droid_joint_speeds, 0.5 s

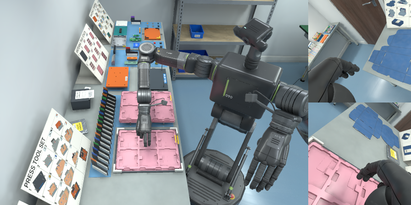R joints 100 83 -112 116 85 -39 3, 417 -322 105, -1 4 -100, 85 53 1, 72, tips 15 5 125, 23 89 126, 6 95 126, -10 40 66, -21 39 60. L joints 109 18 -52 56 56 -104 28, 606 165 487, 0 0 -100, -100 0 0, 96, tips 15 12 123, 21 -106 124, 4 -106 125, -13 -107 122, -28 -104 102. Torso joints 291. Base. Camera 1109 106 1095, -64 -37 -67, -53 85 4

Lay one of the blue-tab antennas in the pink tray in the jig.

[0.04, -0.09, 0.11, -0.26, 0.06, -0.13, 0.07, 0.65, 0.000, 0.032, 0.000, 0.000, -0.038, 0.000, 0.000, -0.038, 0.000, 0.000, 0.000, 0.000, 0.000, 0.000, 0.000, 0.00, 0.00, 0.00, 0.00, 0.00, 0.00, 0.00, 0.00, 0.000, 0.000, 0.000, 0.000, 0.000, 0.000, 0.000, 0.000, 0.000, 0.000, 0.000, 0.000, 0.000, 0.000, 0.000, 0.000, 0.000, 0.000, 0.000]
